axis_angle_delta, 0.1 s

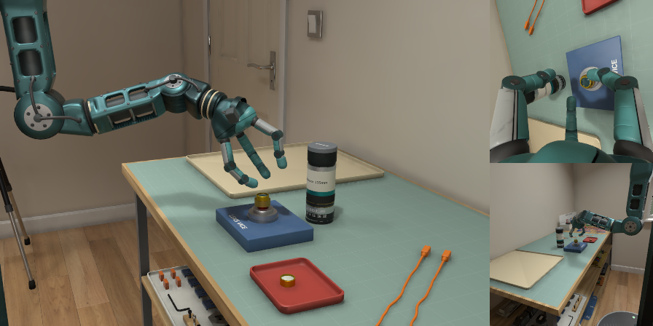R 377 -327 125, 22 -56 -80, -31 74 -60, 58, tips 0 -37 152, 32 19 152, -32 18 152. Base. Camera -373 -1033 447, 67 68 -28, 71 -70 0

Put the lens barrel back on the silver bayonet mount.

position: 2.2 -0.7 2.5; rotation: 0.83 0.51 0.22 6.7; gripper: 7.5; thumb: 0.0 -0.8 0.0; index: 0.8 0.4 0.0; middle: -0.8 0.4 0.0
base: 0.0 0.0 0.0
